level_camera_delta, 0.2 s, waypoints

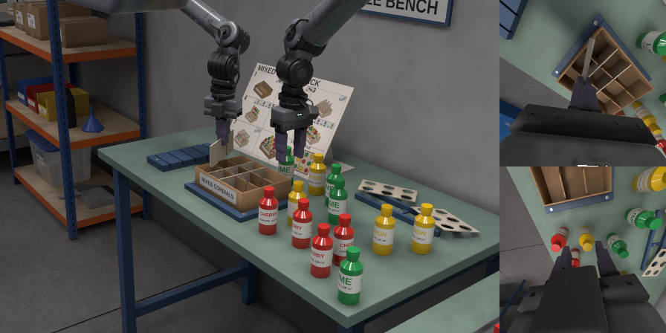R 112 522 1402, 0 100 1, 79 0 61, 47. L -60 561 1607, 0 100 0, 93 0 -36, 2. Base. Camera 704, 1 37 93, 100 -3 0

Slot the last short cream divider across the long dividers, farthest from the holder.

R500500500 L531502475500518500498 B500500500
